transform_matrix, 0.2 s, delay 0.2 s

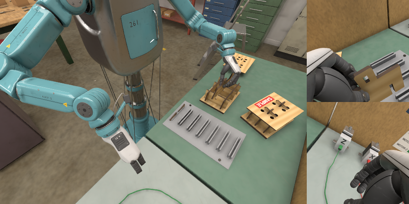R 450 -396 1116, 3 14 -99, 97 -26 0, 23, tips 15 28 124, 21 65 126, 4 66 125. L 507 155 1081, -6 -42 -91, -100 7 3, 2, tips 15 -38 124, 22 -55 125, 4 -55 125. Base. Camera 622 -494 1587, -45 49 -74, 75 66 -2
right matrix: 0.256 0.966 0.034 0.450 0.956 -0.258 0.139 -0.396 0.143 -0.003 -0.990 1.116; gripper: 0.023; thumb: 0.015 0.028 0.124; index: 0.021 0.065 0.126; middle: 0.004 0.066 0.125
left matrix: -0.050 -0.997 -0.058 0.507 -0.905 0.070 -0.419 0.155 0.422 0.032 -0.906 1.081; gripper: 0.002; thumb: 0.015 -0.038 0.124; index: 0.022 -0.055 0.125; middle: 0.004 -0.055 0.125
base: 0.000 0.000 0.000

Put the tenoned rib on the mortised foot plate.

right matrix: 0.256 0.966 0.034 0.450 0.956 -0.258 0.137 -0.396 0.142 -0.003 -0.990 1.116
left matrix: -0.052 -0.998 -0.034 0.495 -0.909 0.061 -0.412 0.247 0.413 0.009 -0.911 1.059; gripper: 0.000; thumb: 0.016 -0.046 0.122; index: 0.021 -0.050 0.124; middle: 0.004 -0.053 0.124
